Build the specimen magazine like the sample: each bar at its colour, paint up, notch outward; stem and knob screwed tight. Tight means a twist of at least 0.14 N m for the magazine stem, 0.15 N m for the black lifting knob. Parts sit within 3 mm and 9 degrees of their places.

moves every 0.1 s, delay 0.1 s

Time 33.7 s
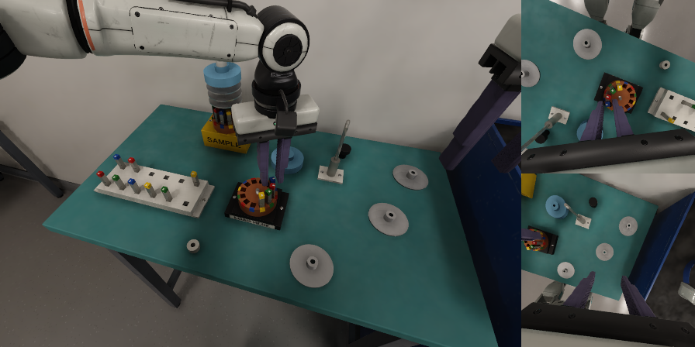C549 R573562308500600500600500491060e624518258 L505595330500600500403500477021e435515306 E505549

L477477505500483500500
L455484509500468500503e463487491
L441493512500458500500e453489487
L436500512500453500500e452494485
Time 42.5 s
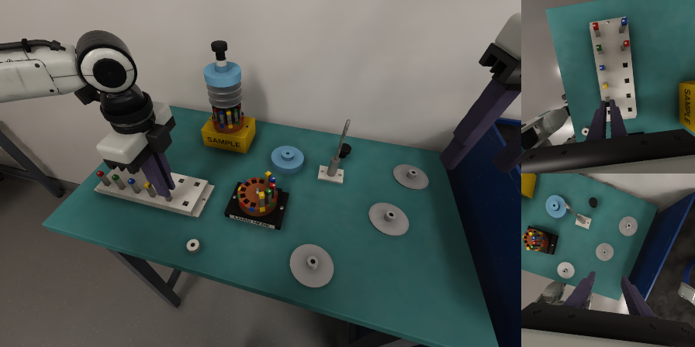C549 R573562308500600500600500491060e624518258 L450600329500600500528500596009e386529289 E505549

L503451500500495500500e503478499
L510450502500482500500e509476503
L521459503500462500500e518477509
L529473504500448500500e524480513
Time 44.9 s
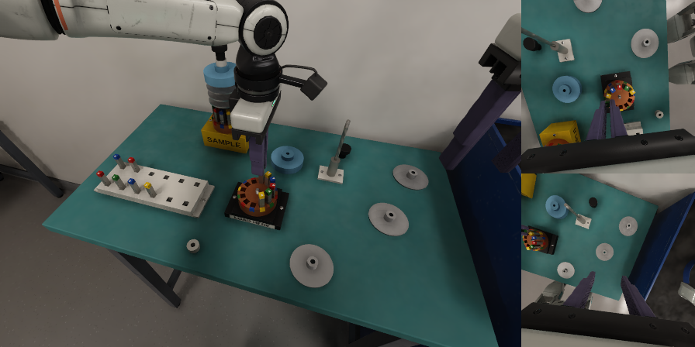C549 R573562308500600500600500491060e624518258 L499594335500600500472500404009e431512305 E505549

L500500500
hold
L500503500
L500508500
L500509500500500500515
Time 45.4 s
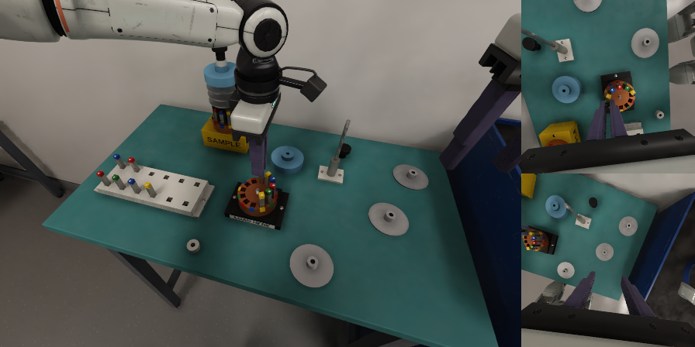C549 R573562308500600500600500491060e624518258 L499596335500600500472500404009e432513305 E505549

L500505500500500500512
hold
hold
hold
hold
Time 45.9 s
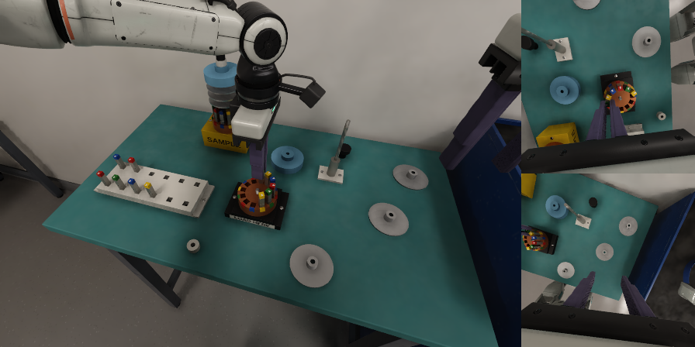C549 R573562308500600500600500491060e624518258 L499597335500600500472500404009e432513305 E505549

hold
hold
hold
hold
L500490500e500492497
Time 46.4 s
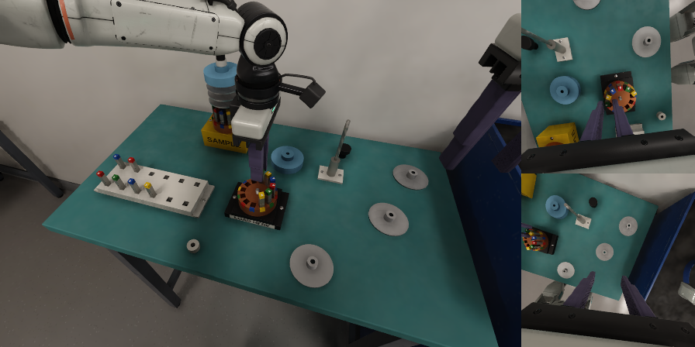C549 R573562308500600500600500491060e624518258 L499597335500600500472500404021e432513305 E505549

L497480500
L482476503
L465480507
L450489510
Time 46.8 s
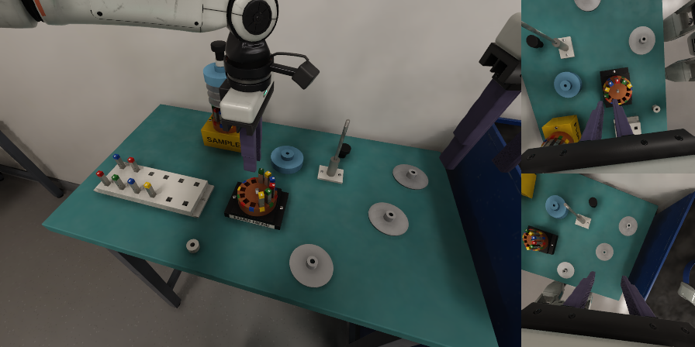C549 R573562308500600500600500491060e623518258 L491588337500600500472500404021e425509303 E505549

L442497512e457499488
L439501512e458501486
L440502512500500501503e460505485
L439502512e463507484
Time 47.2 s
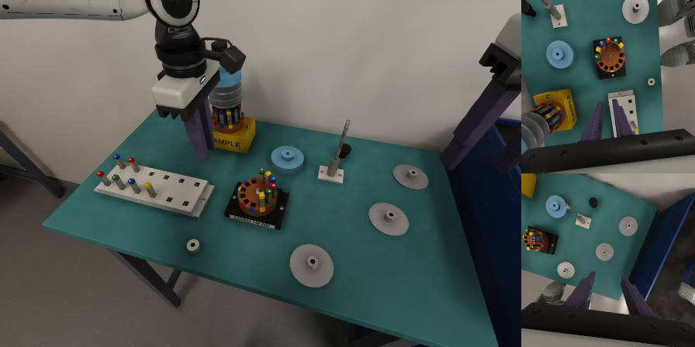C549 R573562308500600500600500491060e624518258 L465588342500600500472500404021e406510297 E505549

L439501512e466507483
L439501512e469507482
L440503512e473508483
L446509511e478511486
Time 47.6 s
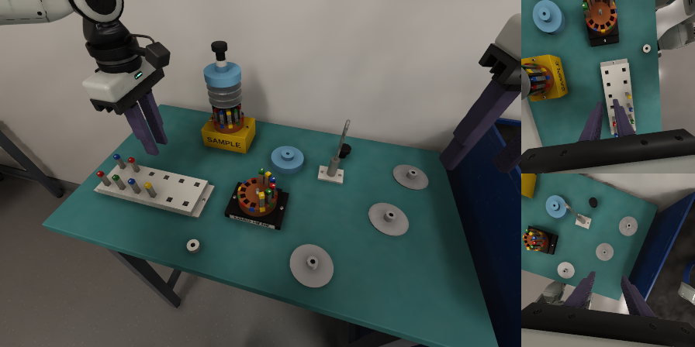C549 R573562308500600500600500491060e624518258 L439589348500600500472500404024e392513289 E505549

L455518509e484513491
L472526506e491512496
L488530503e497511501
L498527501
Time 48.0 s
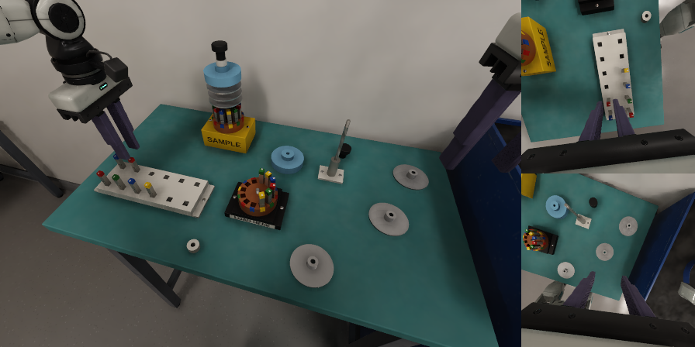C549 R573562308500600500600500491060e624518258 L425599351500600500472500404024e387519287 E505549

L500519500
L501510500
hold
hold
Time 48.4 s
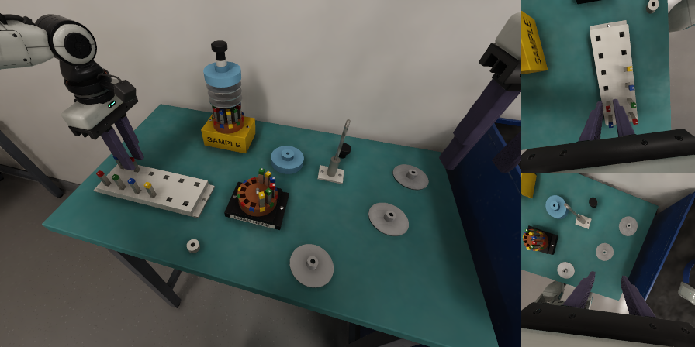C549 R573562308500600500600500491060e623518258 L425605351500600500472500404024e387521288 E505549

L500499500
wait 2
L500500500500500499476
hold
L500500500500500500500
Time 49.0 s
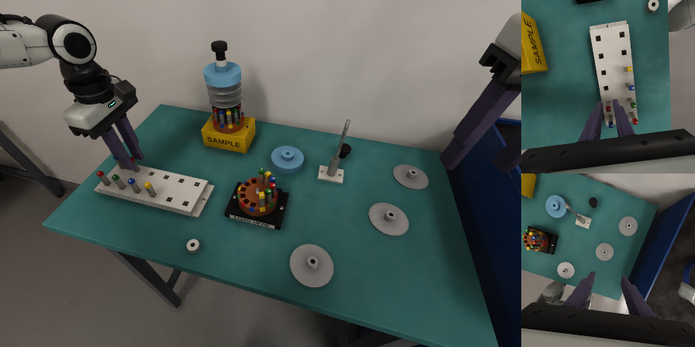C549 R573562308500600500600500491060e623518258 L425604351500600500472500404024e387521288 E505549

hold
hold
hold
L500494500
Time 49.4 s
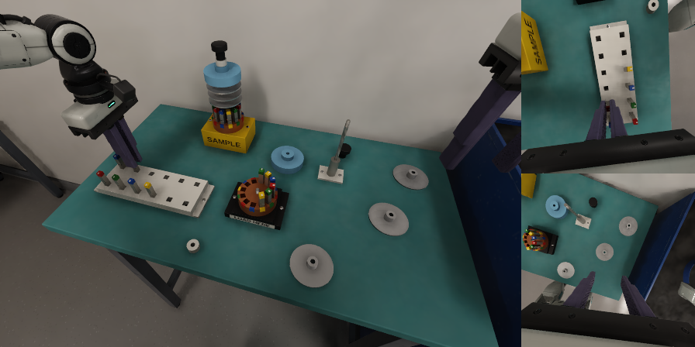C549 R573562308500600500600500491060e623518258 L425604351500600500472500404009e387521288 E505549

L500483500
L501468500
L501456499500501500500e502482496
L509451498500510500500
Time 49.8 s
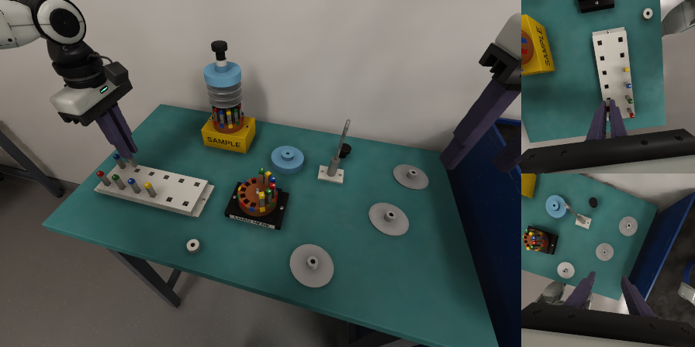C549 R573562308500600500600500491060e624518258 L426592351500600501471501404009e387516286 E505549

L523454495499525500500
L535467492499538501500
L544483490500547501500e517491511
L548494489500552500500e519494513
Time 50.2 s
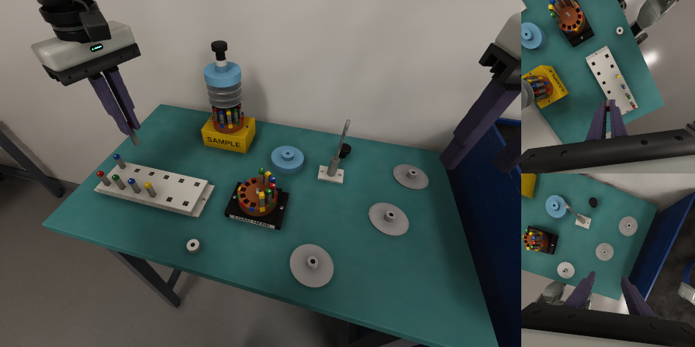C549 R573562308500600500600500491060e623518258 L439577347500600500427500432009e392510289 E505549

L550499489500554500500e521497514
L550501489500554500500e523500515
L549500489499554500500e525501516
L549500489499554499500e527501516
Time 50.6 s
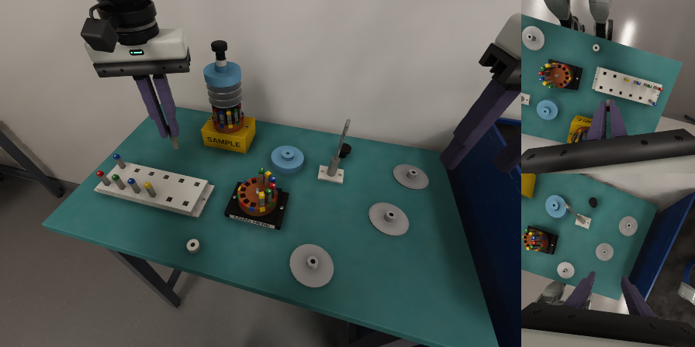C549 R573562308500600500600500491060e623518258 L461577342499600500400499507009e403510295 E505549

L549500490500553499500e529501515
L549500490500553499500e531503514
L549500489500554500500e534505514
L546505490500550500500e532506512
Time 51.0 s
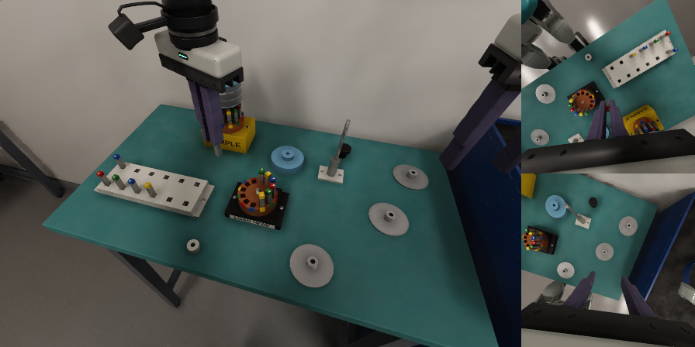C549 R573562308500600500600500491060e623518258 L483577337500600499437500578009e417511302 E505549

L539515492501542499500e527508510
L526523494500529499500
L511529497500513500500
L502527500
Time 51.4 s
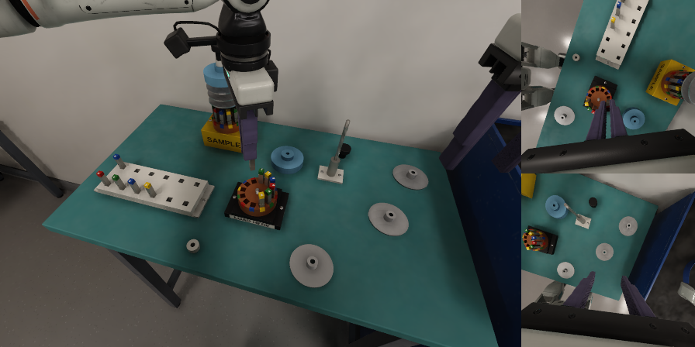C549 R573562308500600500600500491060e623518258 L494586335499600500477500597009e426516305 E505549

L500521500
L500515500
L499512500
L499508501
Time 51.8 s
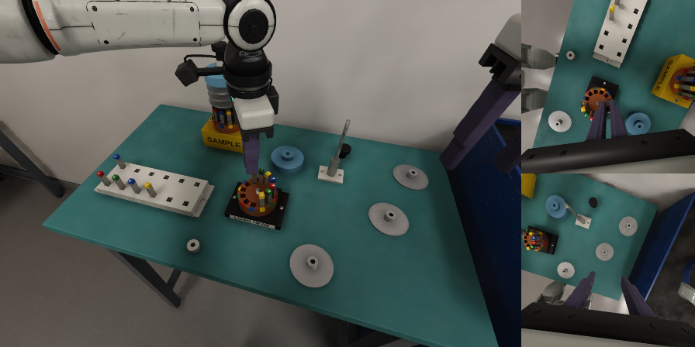C549 R573562308500600500600500491060e623518258 L494594335500600500477500597009e425520306 E505549

L500504500
hold
hold
hold
L500505500
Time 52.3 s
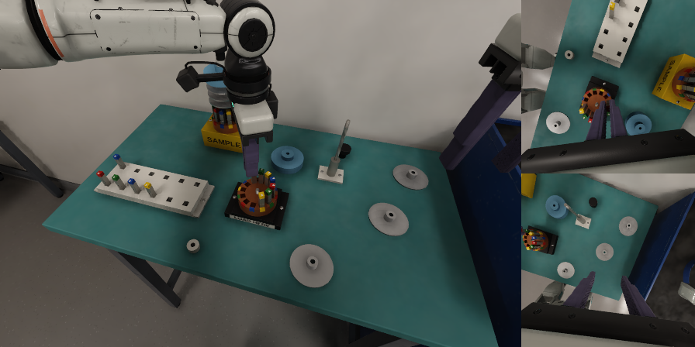C549 R573562308500600500600500491060e623518258 L494595335500600500476500597009e425520306 E505549

L500510500500500500515
L500508500500500500512
hold
hold
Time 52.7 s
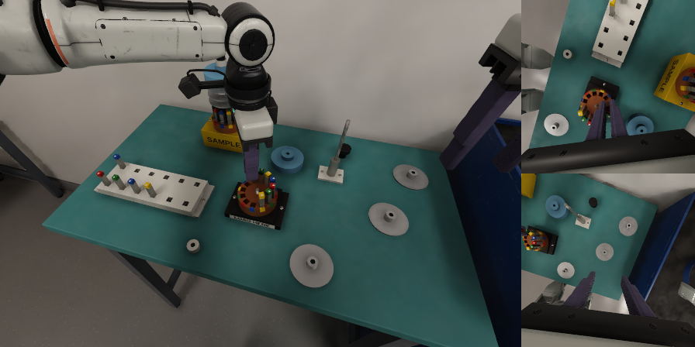C549 R573562308500600500600500491060e624518258 L494597335500600500476500597024e425522307 E505549

hold
hold
hold
hold
L500490500
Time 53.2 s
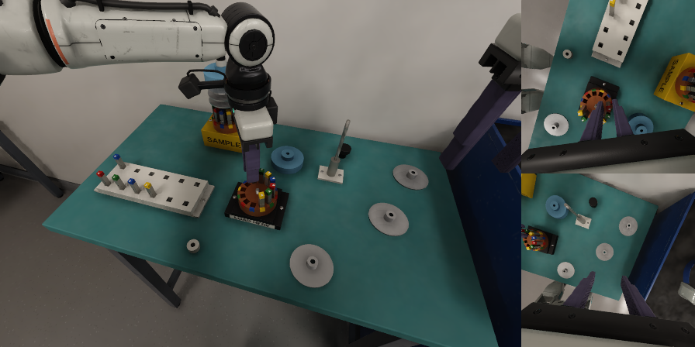C549 R573562308500600500600500491060e624518258 L494597335500600500476500597021e425522307 E505549

L497479500500501500500e496487496
L481477500500505500500e482486493
L462481499500509500500e466493490
L447490499500512500500e454498485
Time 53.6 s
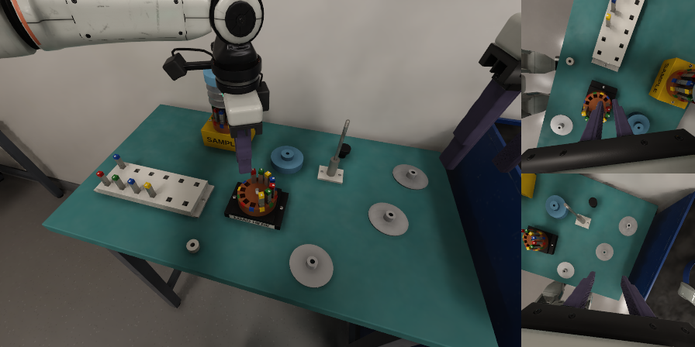C549 R573562308500600500600500491060e623518258 L486589335500600500483500599021e417517304 E505549

L440498499500514500503e450503481
L437501499499515500500e449507477
L436502499499515500500e452509474
L436502499499515501500e457508472
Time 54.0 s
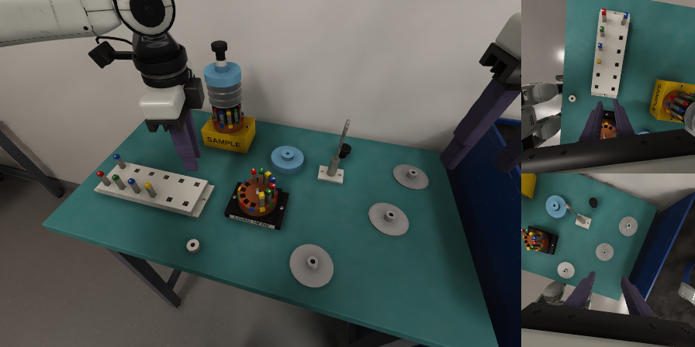C549 R573562308500600500600500491060e624518258 L459588335501600500506500600024e395520294 E505549

L438503499500514501500e462509471
L443508499500513501500e468509472
L451517499500512501500
L469525500500508501500
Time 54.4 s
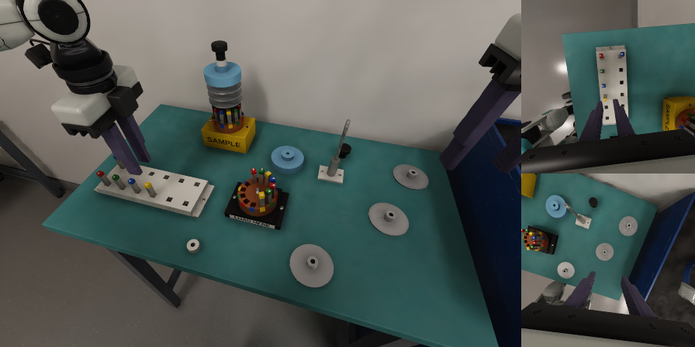C549 R573562308500600500600500491060e624518258 L434592334501600500526499597024e380524282 E505549

L487532500
L497528501
L500519500500500500500
L500510500
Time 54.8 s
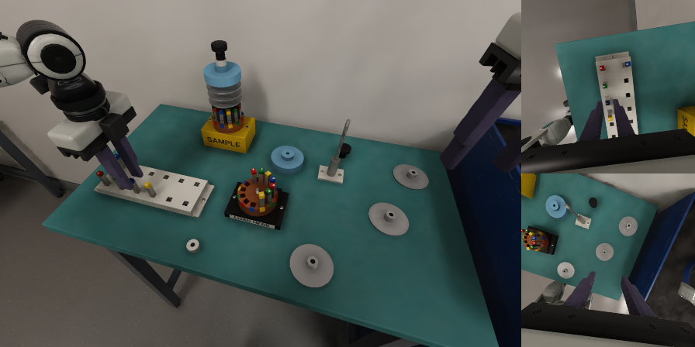C549 R573562308500600500600500491060e623518258 L431603334500600500528500596024e378529281 E505549

L500503500
hold
hold
L500500500500500500476
hold
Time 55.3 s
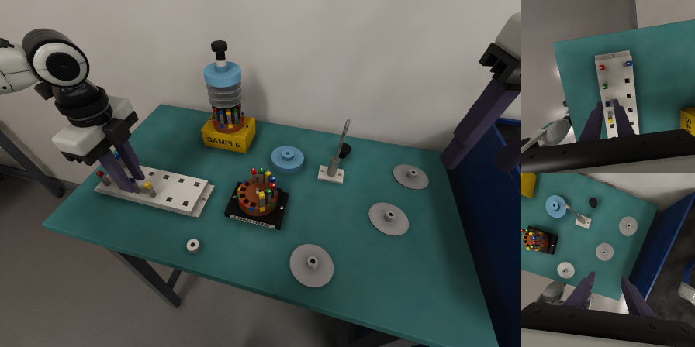C549 R573562308500600500600500491060e623518258 L431604334500600500528500596024e378529281 E505549

hold
hold
L500498500
L500487500
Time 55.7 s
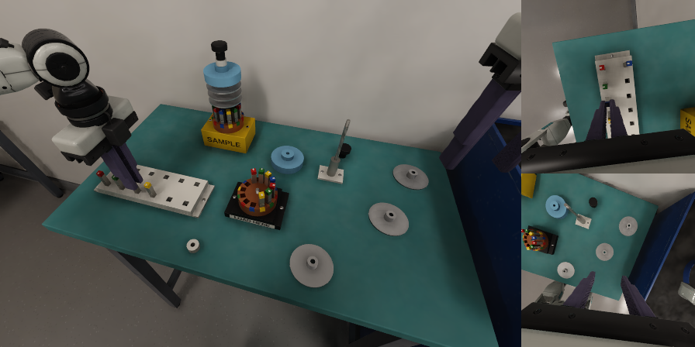C549 R573562308500600500600500491060e623518258 L431604334500600500528500596009e378529281 E505549

L501473500
L503458500500502500500e502483499
L507448500500507500500
L522451500500522500500
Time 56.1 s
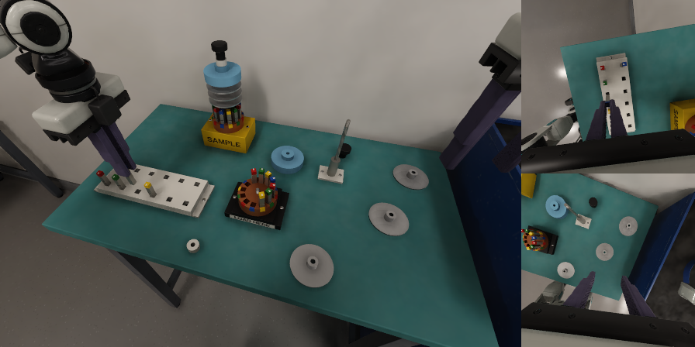C549 R573562308500600500600500491060e623518258 L432587334501600500533500594009e379523280 E505549

L538463499500538501500
L550479499500550501500e529486525
L557492498500556500500e533491527
L558499498500557500500e536496527
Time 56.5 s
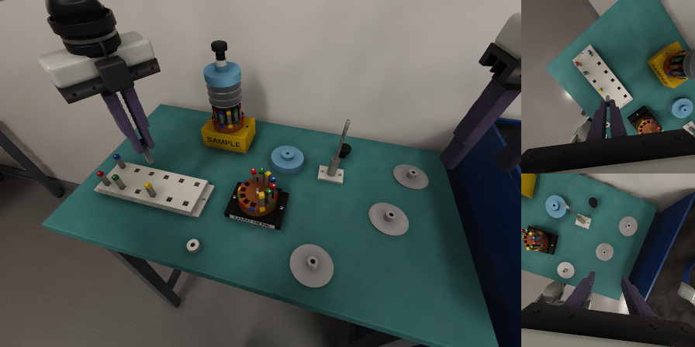C549 R573562308500600500600500491060e623518258 L452577334499600500586501551009e391517291 E505549

L558501498500558499500e539499526
L558501499500558499500e541501524
L558501499500557499500e543501521
L554506499500554499500e542504518
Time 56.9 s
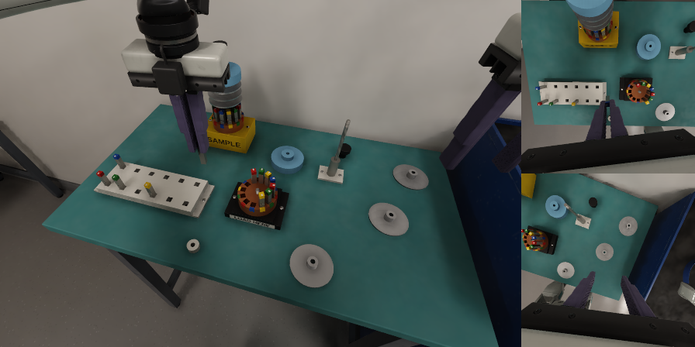C549 R573562308500600500600499491060e623518258 L478577333499600499594500467009e410517301 E505549

L547513498501547499500e536508514
L529524499501529499500e521513509
L510530500500511499500e506515505
L501528501500502499500
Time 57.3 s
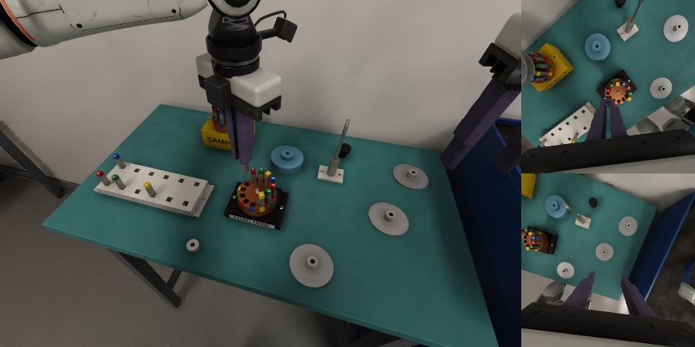C549 R573562308500600500600500491060e623518258 L491586332500600500569500428009e421522306 E505549

L499522501
L500516500
L500512499
L499507500
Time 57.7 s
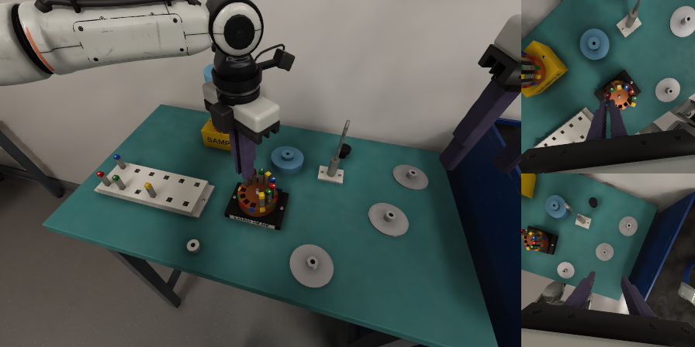C549 R573563308500600500600500491060e623518258 L491594332500600500569500428009e420526306 E505549

hold
hold
hold
L500505500
L500510500500501500515
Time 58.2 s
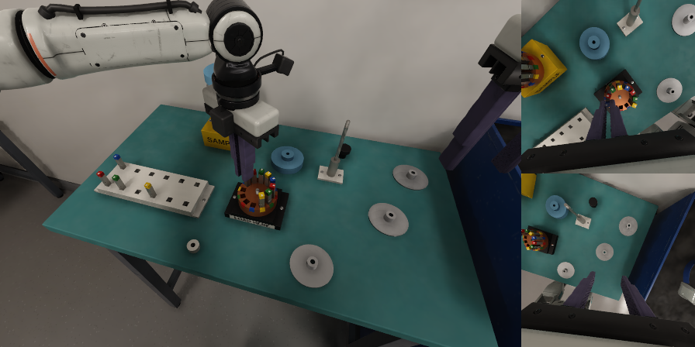C549 R573562308500600500600500491060e624518258 L491595332500600500569500428009e420527306 E505549

L500508500500501500512
hold
L500500500
hold
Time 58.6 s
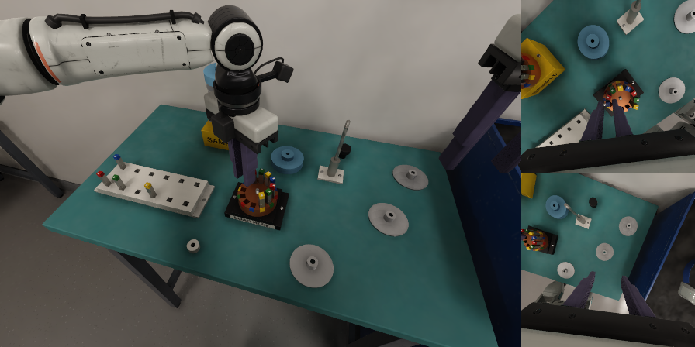C549 R573562308500600500600500491060e624518258 L491598332500600500569500427024e420528307 E505549

hold
hold
hold
L500488500
L497478500500496500500
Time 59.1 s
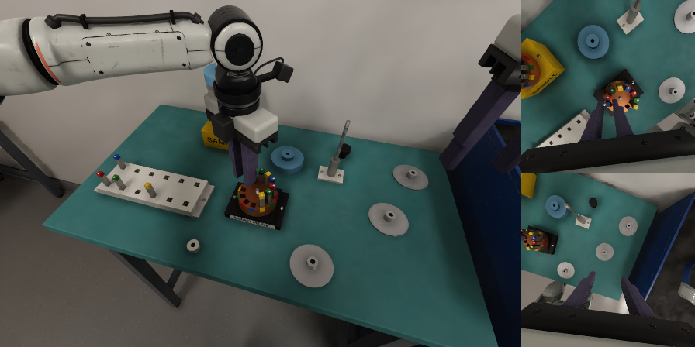C549 R573562308500600500600500491060e624518258 L491596332500600500569500427021e420527306 E505549

L484477500500480500500e486486494
L468482499500462500500e474487490
L458490499500451500500e465492486
L454498499499446500503e463497484
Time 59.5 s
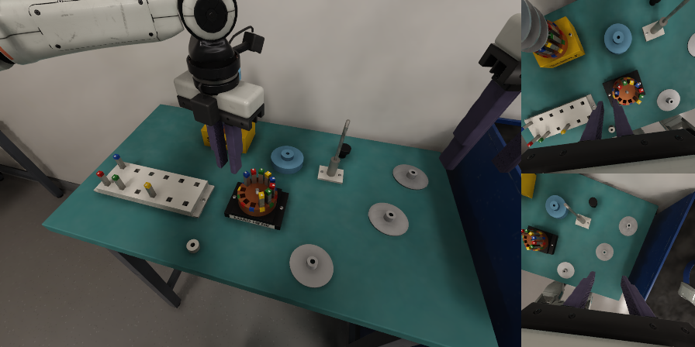C549 R573562308500600500600500491060e624518258 L479588332500600501595500469021e410522302 E505549

L453501499499444500500e463500482
L453501499499444500500e465499480
L453502499500444500500e467499478
L454502499500444501500e468502477
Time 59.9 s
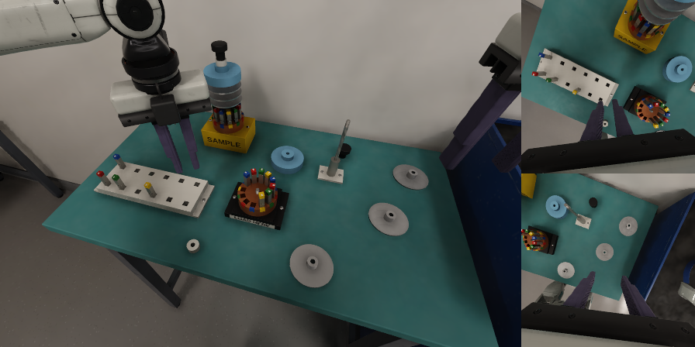C549 R573562308500600500600500491060e624518258 L459588332501600501586499551024e393522293 E505549

L454507499499445501500e471504477
L458515499499450500500e475505478
L472525500499466500500e484509486
L487532500500484501500
